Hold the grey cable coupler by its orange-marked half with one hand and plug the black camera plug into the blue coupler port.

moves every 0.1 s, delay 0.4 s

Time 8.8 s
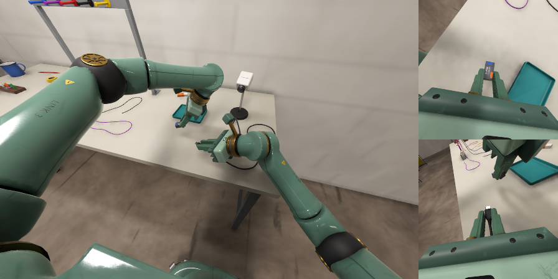C547 R492597333422547541550507586015e574599257 L471594360449586495494502600020e442531321

R510483493499497510500e501504493 L510483484499495482500
R510483493499496509500e500503495 L511482484498495482500
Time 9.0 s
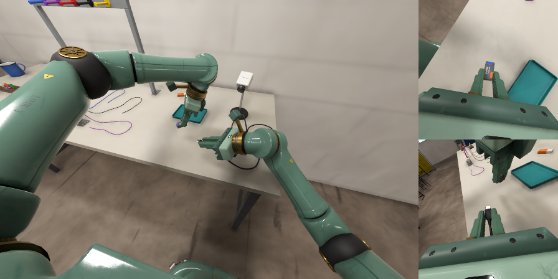C547 R494592331418542538547511588015e576599257 L474591356462592493491504600020e436529320

R510482494499496509500 L511482485498496482500
R510483494499496509500 L511482486498496482500
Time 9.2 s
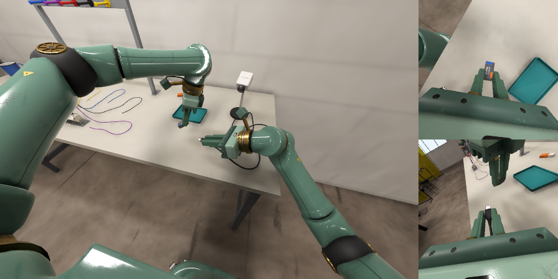C547 R496588330414537535543515589015e578599256 L476587353475596491489506599020e429527319

R510483494499496509500 L510482485498496482500
R511483494499496509500 L510481485498496482500
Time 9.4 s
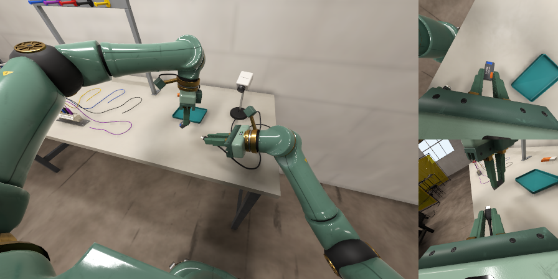C547 R498585329411531533540519590015e578600254 L478583350488599491486508599020e423527318

R511483494499497509500 L511481485498495482500
R511483494499497509500 L511481486498495482500
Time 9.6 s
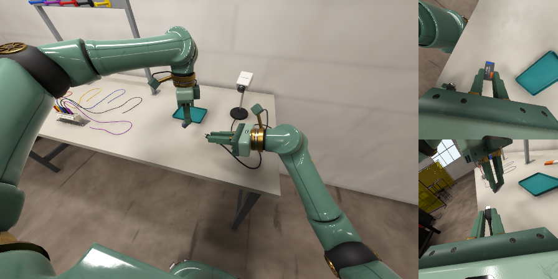C547 R501581328408525530536522591015e579601253 L481579347502599490484511598020e417527316

R510482493499496510500 L510480486498496481500
R510482493499496510500 L510480485498496481500
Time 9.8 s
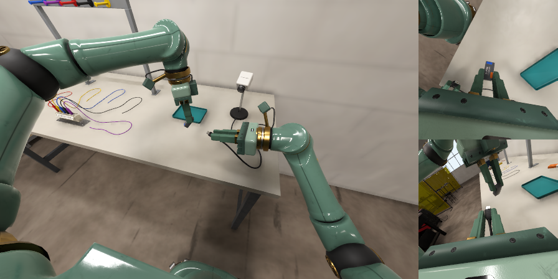C547 R503577326406519527532526591015e580601253 L483575344516598489483514598020e412528314

R511483494499496509500 L510480485499496482500
R511483494499496509500 L510480486499496482500
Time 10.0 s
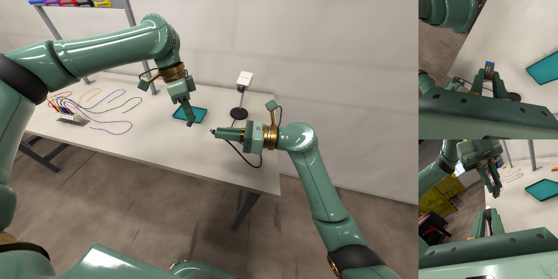C547 R505574325404512525528529592015e580601252 L485571341529595489481517597020e407529312

R511482494499496509500 L509479487498496482500
R511482493499496509500 L509479486498496482500
